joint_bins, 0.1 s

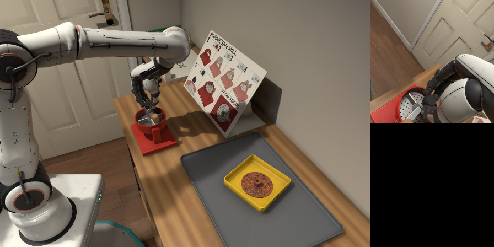R joints -36 10 98 5 101 -142, 352 366 178, -1 0 -100, -75 66 0, 19, tips 21 45 176, 34 85 178, 9 85 177, -14 60 80, -31 59 72. Torso joints 395. Camera 528 -448 786, -4 75 -66, 100 2 -4

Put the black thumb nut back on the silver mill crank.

128 128 128 128 127 128 8 128 128 128 128 128 128 128 128 128 128 128 128 128 128 128 128
